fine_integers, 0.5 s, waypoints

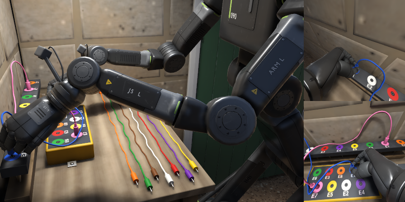R 613 -95 82, 13 62 -77, 97 -22 -1, 0, tips 16 38 123, 16 59 125, 7 45 64, -11 43 57, -22 42 52. L 669 188 136, 54 -33 -77, -54 -84 -3, 0, tips 16 -36 124, 16 -57 126, 7 -44 64, -10 -43 57, -22 -42 51. Base. Camera 465 724 460, -18 -90 -41, -98 19 2
61315,-9502,8181,-20428,-16232,-7251,0,1592,3751,12327,1643,5915,12454,668,4451,6397,-1057,4296,5714,-2172,4156,5170,66882,18817,13633,26894,-8082,9768,5,1601,-3552,12398,1588,-5711,12556,654,-4404,6443,-996,-4301,5672,-2180,-4180,5135,0,0,0

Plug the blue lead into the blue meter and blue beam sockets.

61085,-9544,6688,-20415,-16177,-7180,20,2016,7120,10550,2228,2562,10664,666,4452,6343,-1074,4299,5662,-2130,4120,5138,66627,18874,11744,26933,-8086,9698,0,1981,-7158,10510,2386,-2025,10361,653,-4524,6327,-1003,-4311,5649,-2161,-4135,5197,-12,-5,0
